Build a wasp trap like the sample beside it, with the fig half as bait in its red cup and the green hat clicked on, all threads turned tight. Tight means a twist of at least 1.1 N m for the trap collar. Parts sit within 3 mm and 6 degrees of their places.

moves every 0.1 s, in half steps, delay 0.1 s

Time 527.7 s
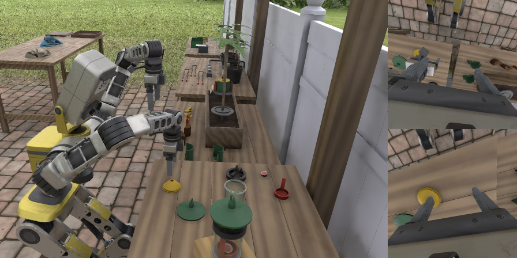C527 R485675509500600500511500599092e449606449 L466619540500600500511500599110e431590598

R501494496
R502488487
R502484468
R503486451
R502498442
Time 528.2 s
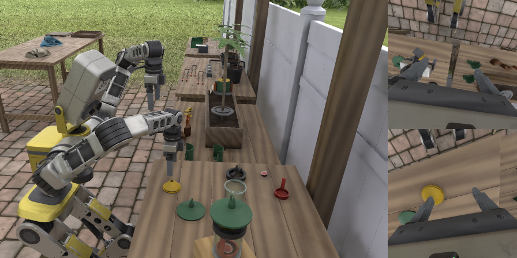C527 R485672504500600500511500599092e447605445 L466619540500600500511500599110e431590598

R502510442
R503516457
R501514477
R499508490
hold
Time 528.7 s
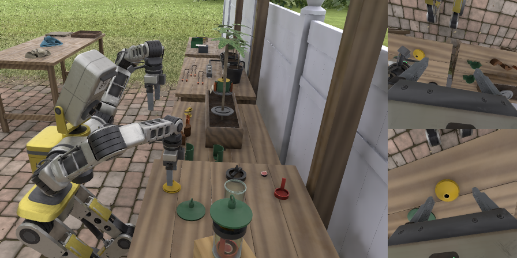C527 R486675493500600500511500599092e445607435 L466619540500600500511500599110e431590598

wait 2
R501500497
R503500495e496494499
R501500489
R500502487
R500516487
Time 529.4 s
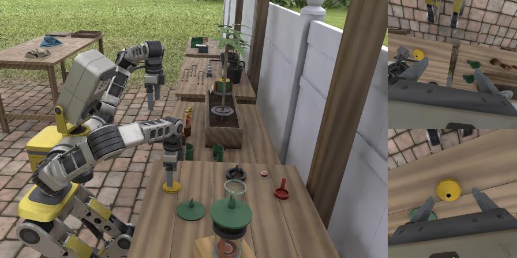C527 R486675492500600500511500599092e445606434 L466619540500600500511500599110e431590598

R501528489
R501536496
R500536500
R500526500
R500514500
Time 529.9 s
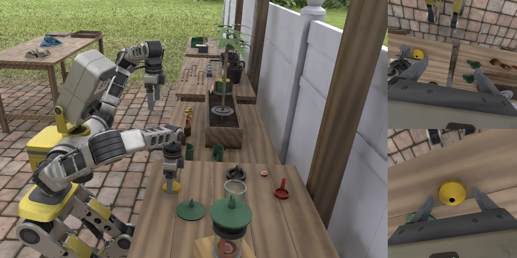C527 R486682490500600500511500599092e446609432 L466619540500600500511500599110e431590598

R500506500
hold
R500500500500500500473
hold
hold
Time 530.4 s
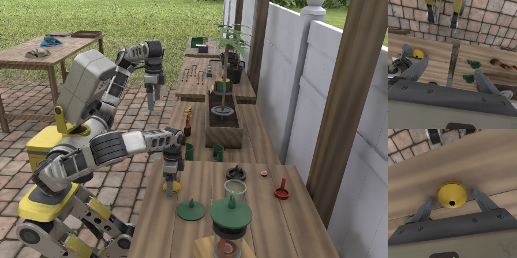C527 R486684490500600500511500599090e447610432 L466619540500600500511500599110e431590598

hold
hold
R500500500500500500494
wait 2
R499492498
R497482497
R489464493
R478450484e469474483
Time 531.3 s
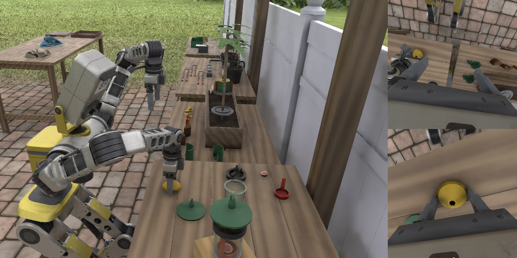C527 R486682489500600500511500599070e446609432 L466619540500600500511500599110e431590598

R460440467
R442440451
R428452441
R423466437e428492433
R423478439e429500437
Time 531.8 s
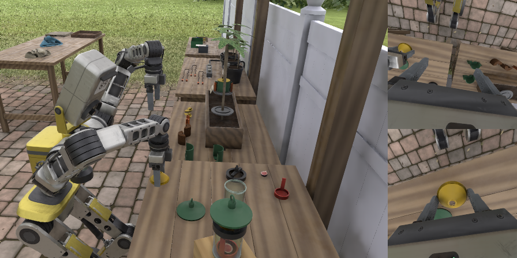C527 R473668479501600500511500599070e432603420 L466619540500600500511500599110e431590598

R432488444e437510442
R451494459
R471496476
R486498490
hold
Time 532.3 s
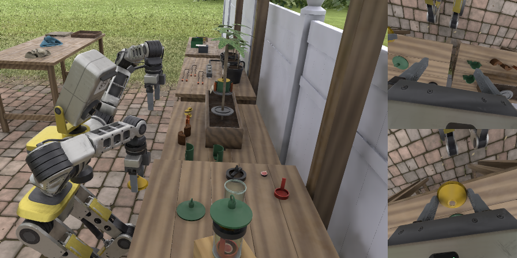C527 R458664466500600500511500599070e418605406 L466619540500600500511500599110e431590598

hold
hold
R500498500 L500498500
R500490500e500490500 L500490500e500490500
R500480500e500478500 L500478500e500478500
R500470500e501466502 L500468500e500466500
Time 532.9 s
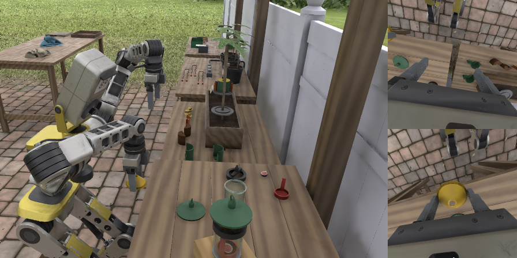C527 R457662466500600500511500599070e417604406 L466618540500600500511500599110e431589598

R500460500e501460502 L500460500e500460500
R500450500e501458502 L500452500e499458498
R500450500e500458500 L500450500e501458496
R502456499e500458500 L500456500e499458498
R500458500e501458502 L500458500e500458500
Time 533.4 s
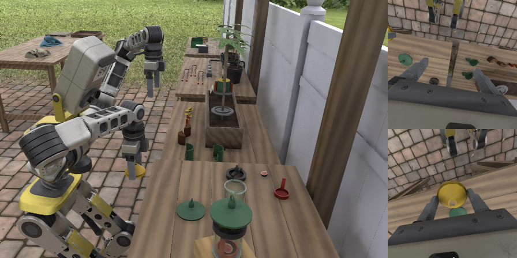C527 R457651466500600500511500599070e417594406 L466606540500600500511500599110e431578597

R500458500e501458502 L500458500e500460500
R500460500e500460500 L500462500e500460500
R500462500e500460500 L500462500e500460500
R500460500e500460500 L500458500e500460500
R500462500e502460499 L500460500e500460500
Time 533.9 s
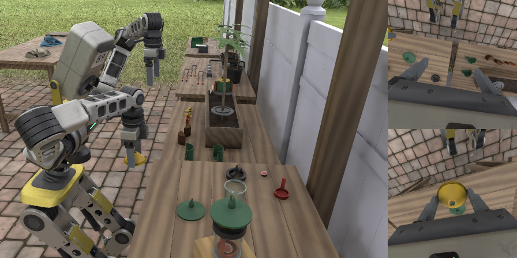C527 R457638466500600500511500599070e417582406 L466594540500600500511500599110e430567597

R500462500e502460499 L500462500e501460502
R500458500e500458500 L500460500e500460500
R500458500e500458500 L500460500e500460500
R500458500e500458500 L500458500e500460500
R500460500e500460500 L500460500e500460500
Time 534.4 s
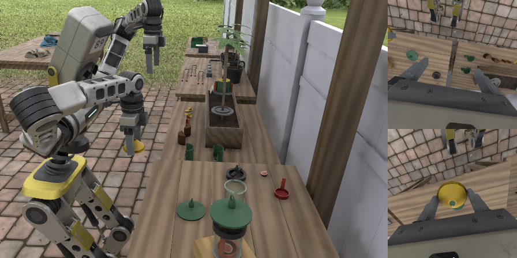C527 R457627466500600500511500599070e417571406 L466582540500600500511500599110e431555597

R500464500e502460499 L500464500e500460500
R500462500e502460499 L500462500e500460500
R500464500e500460500 L500462500e501460502
R500470500e502462499 L500470500e501462504
R500482500e502474499 L500482500e501474504
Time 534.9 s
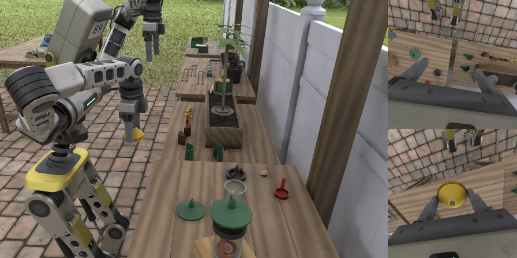C527 R457616466500600500511500599070e417559406 L466572540500600500511500599110e431544597

R500492500 Le501490502
R500498500
hold
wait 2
B500500496
B500500488
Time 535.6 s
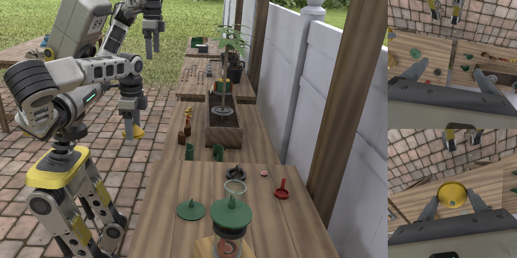C527 R457615466500600500511500599070e417556406 L466570540500600500511500599110e431541598

B500500479
R499500498 B500500471
B500500463
L501500497 B500500456
B500500449
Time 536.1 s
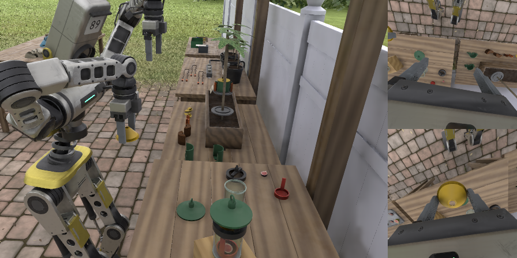C527 R453615459500600500520500598070e407556403 L468570533500600500520500598110e438541593

B500500442
B500500437
B500500432
R499498498 B500500428
B500500425
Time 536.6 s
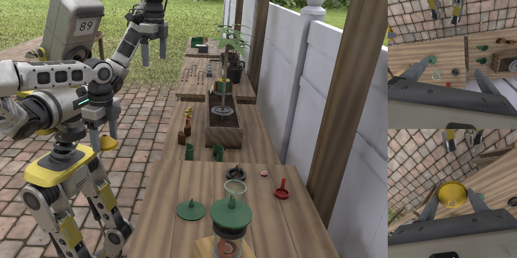C527 R438615445500600500542500591070e381556401 L470570513500600500542500591110e455541579

B500500422
B500500420
B500500420
B500500421
B500500422
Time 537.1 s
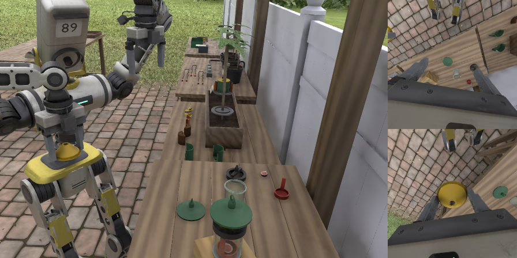C527 R415615432500600500567500574070e347556407 L466570487500600500567500574110e471541554

B500500424
B500500427
B500500430
B500500435
B500500441
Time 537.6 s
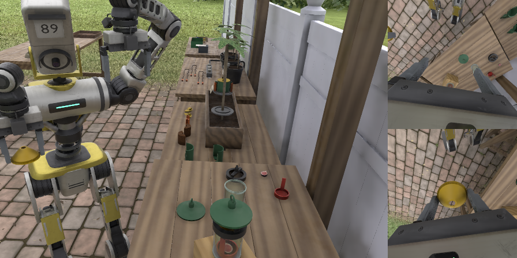C527 R390615426500600500586500552070e318556422 L454570465500600500586500552110e479541528

B500500447
B500500453
R502500500 B500500461
B500500469
B500500477
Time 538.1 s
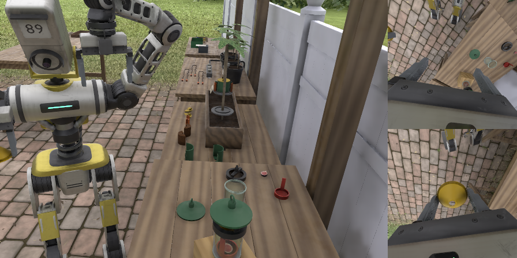C527 R373615427500600500594500534070e301556437 L443570452500600500594500534110e480541509

B500500485
R502500500 L502498502 B500500493
B505500504
B516500516
L502502496 B530501528
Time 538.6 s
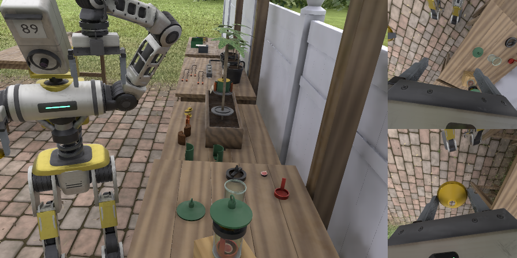C527 R369615427500600500596500530070e298556440 L441570449500600500595500530110e480541504

B542502539
B551502549
B557502555
R502500500500498500500 L502500500 B560503558
B560504559
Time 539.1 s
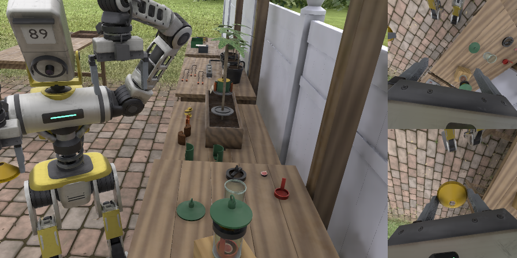C527 R389615407500600500591500542070e320556405 L456570438500600500591500543110e489541497

R502500501 B558503556
B552503551
B544502543
B533501532
B520500520
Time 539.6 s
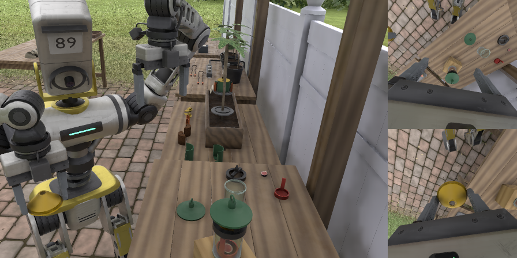C527 R427615379500600500578500562070e356556366 L486570425500600500579500562110e502541491

L495498502 B508500509
R495498502 B502500508
B502500519
B506500535
R504502500 B510501548
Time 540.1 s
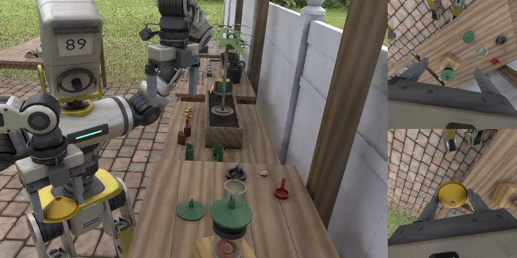C527 R435615376500600500574500567070e365556358 L491570426500600500574500567110e504541492

B512501559
B512501566
L500500503 B513500570
B513500571
B513501569
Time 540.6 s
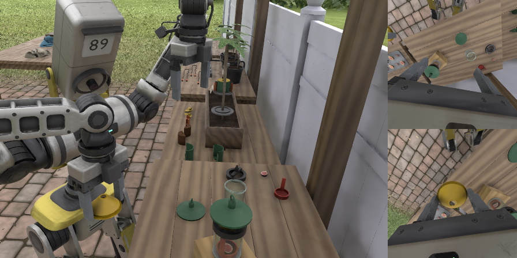C527 R459615380500600500557500582070e395556346 L502570441500600500557500582110e499541508

B512501563
B510501555
B508500545
B506500532
L499500498 B503500517
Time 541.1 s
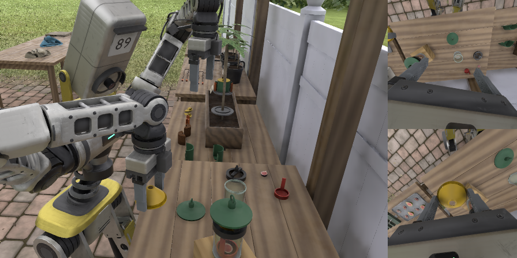C527 R481615388500600500536500593070e427556341 L509570458500600500537500593110e491541523

hold
R497498499
L499500498
hold
hold
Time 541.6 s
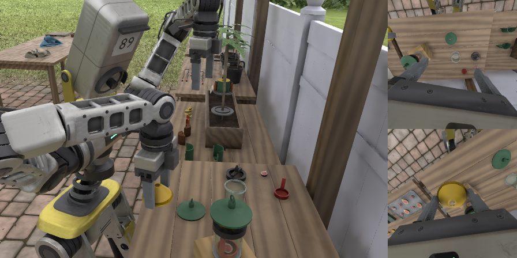C527 R483615389500600500534500594070e430556340 L509570459500600500534500594110e489541524

hold
hold
E507503
E529515
E561531
E591547
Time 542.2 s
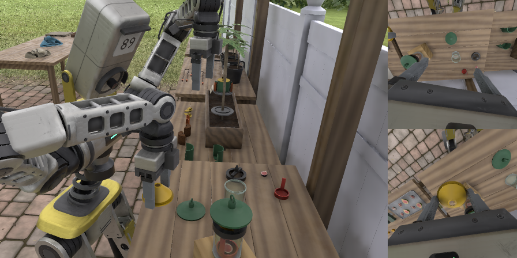C527 R483615389500600500534500594070e430556340 L509570459500600500534500594110e489541524

E608556
E606555
E585544
E552526
hold
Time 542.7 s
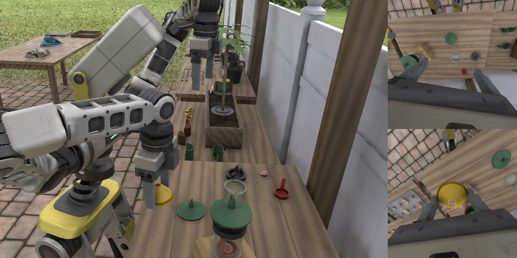C527 R483615389500600500534500594070e430556340 L509570459500600500534500594110e489541524

hold
hold
hold
hold
hold
L509510507500506500500e515512507
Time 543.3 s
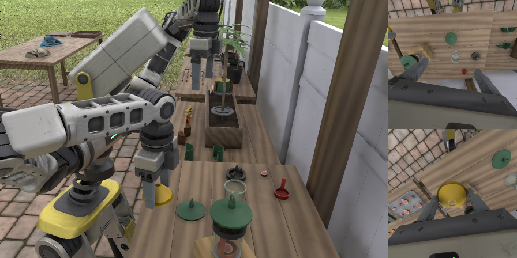C527 R483615389500600500534500594070e430556340 L509570459500600500534500594110e489541524

L521524516500512500460e533526517
L538544529500522500460
L553562541500532500460
L564574548500540500476
L570582552500544500500
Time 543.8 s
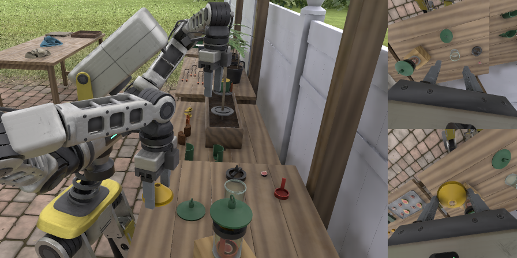C527 R483615389500600500534500594070e430556340 L519582467500600500553500585046e497549531

L570584552500544500500e526560544
L570584552500544500500e518556542
L568586552500544498500e517558538
L568588552500544498500e515558533
L568588552500546500500e514554527
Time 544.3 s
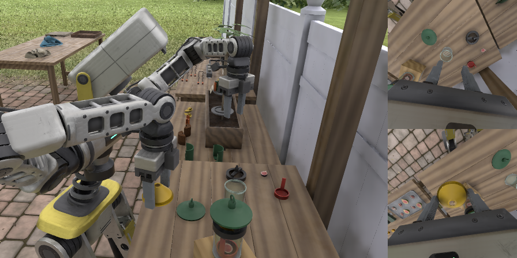C527 R483615389500600500534500594070e430556340 L538606482500600499583500556046e504566543

L568588552500546500500e510548523
L566590550500544498500
L566590550500544498500
L564592548500544500500
L564592548500546498500
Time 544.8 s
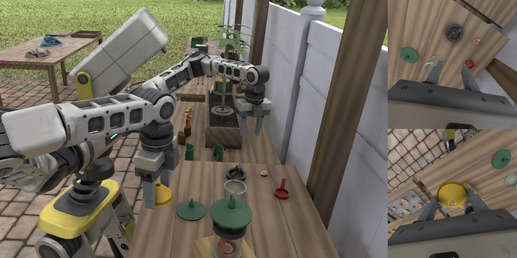C527 R483615389500600500534500594070e430556340 L557631496499600500599501516046e508580549

L562594546500546498500e514530495
L558596543500544498500e517526489
L557600539500544498500
L553602537500544498500
L544598530500542498500
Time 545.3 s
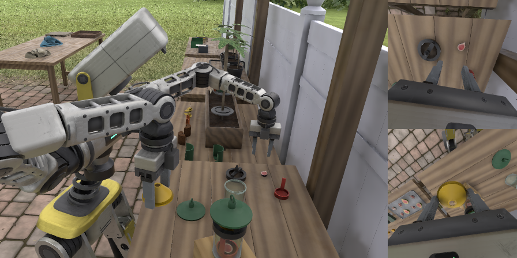C527 R483615389500600500534500594070e430556340 L573659509499600500596501473046e512590547

L532588521500538498500
L521564510498526500500
L512538503498516500500
L506516501
L502504500500502498500
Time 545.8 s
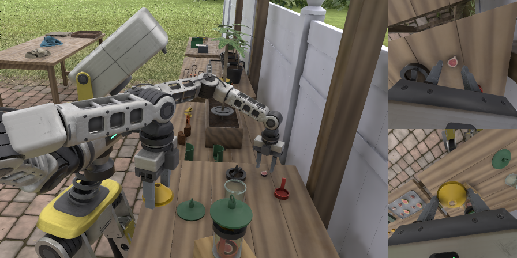C527 R483615389500600500534500594070e430556340 L579677513499600500586500449046e517599542

hold
hold
L500504498500504500500e500492496
L500510500500508500500e505498494
L500518500500510500500
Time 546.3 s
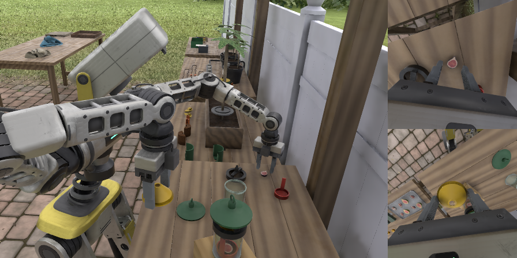C527 R483615389500600500534500594070e430556340 L580678513500600500585500447046e517599541

L498524502500510500500
L500518500
L500510500500502500500
L500504500
L500502500
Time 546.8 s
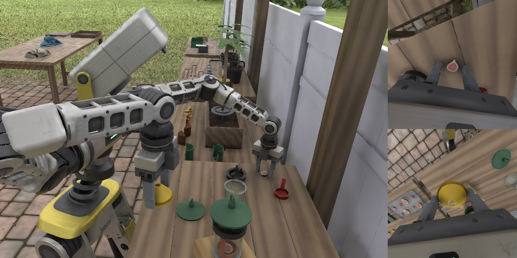C527 R483615389500600500534500594070e430556340 L579682513500600500582500442046e518601541

hold
L500500500500500500497
hold
L500500500500500500497
hold
L500500500500500500497
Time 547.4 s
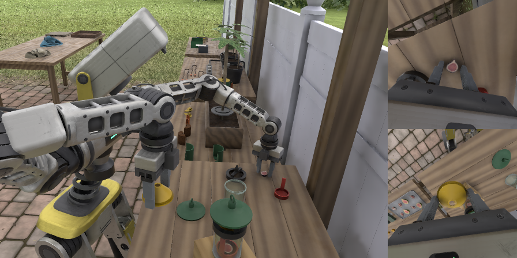C527 R483615389500600500534500594070e430556340 L579682513500600500581500442040e518601541

hold
L500500500500500500497
hold
L500500500500500500497
hold
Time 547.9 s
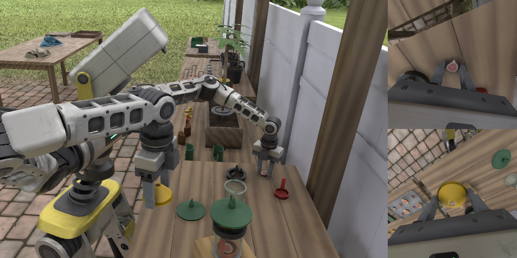C527 R483615389500600500534500594070e430556340 L579682513500600500581500442034e518601541

L500500500500500500497
hold
L500500500500500500497
hold
hold
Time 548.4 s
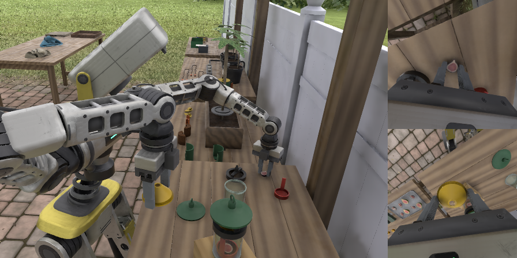C527 R483615389500600500534500594070e430556340 L580682513500600500581500442026e518601541

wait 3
L500492500
L500480498500498500500
L503454492500492500500
L506432480500488500500
L510424459500484500500e508468483
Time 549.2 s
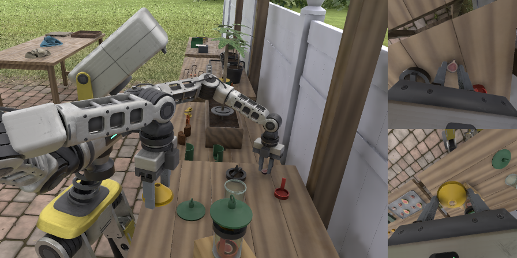C527 R483615389500600500534500594070e430556340 L579679513500600500582500443026e518599541

L518428437500480500500e520464460
L523450418502478502500
L526474406502480502500
L526502408500480500500
L523518418498482498500
